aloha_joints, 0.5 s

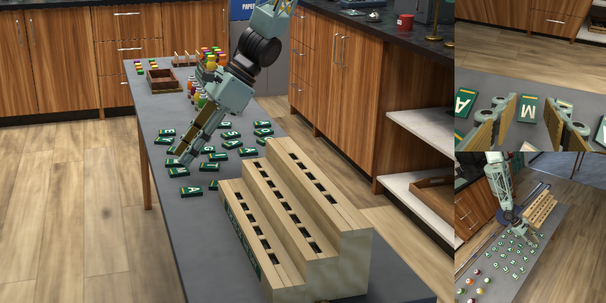R joints 41 59 99 -75 -26 36, 839 -510 61, 61 4 -79, 6 -100 0, 47. Torso joints 226. Camera 1034 858 642, -20 -90 -39, -97 23 -2
[0.715, 1.033, 1.730, -1.304, -0.462, 0.620, 0.27, 0.226]

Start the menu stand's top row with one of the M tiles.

[0.715, 1.063, 1.723, -1.258, -0.468, 0.570, 0.27, 0.226]
